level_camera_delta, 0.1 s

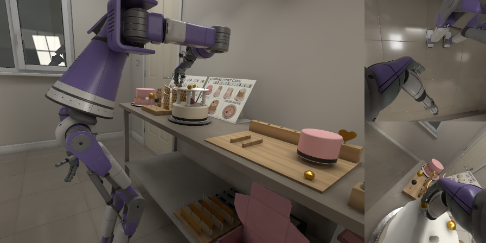R -14 64 1194, 1 100 0, -57 1 82, 16, tips 14 32 124, 24 63 125, 6 63 124, -10 41 58. L -600 545 940, -22 40 -89, -25 -90 -35, 96, tips 15 12 123, 21 -106 124, 4 -106 125, -13 -107 122. Base. Camera 1079, 1 24 97, 100 -6 0

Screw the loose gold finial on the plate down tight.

R500500500500543501485t503521493i498490497m499490496r500501498 L500500500500500500500 B500500500
